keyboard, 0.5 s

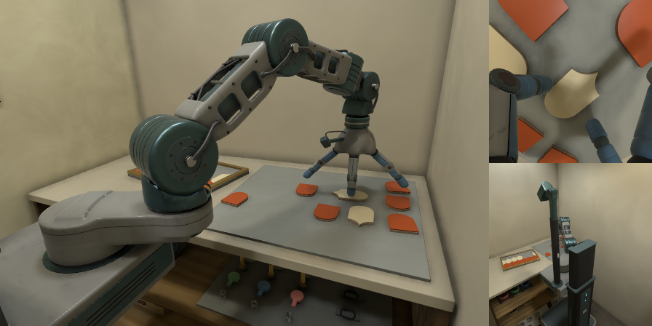R 280 331 734, 0 100 0, 38 0 92, 66, tips 0 -42 157, 124 0 138, 0 42 157, -124 0 138. Base. Camera 379, -2 33 94, 100 5 0

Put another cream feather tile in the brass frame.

> a1 f25 s1 x7 thumb 0 4 0 index -1 0 1 middle 0 -6 0 ring 1 0 1
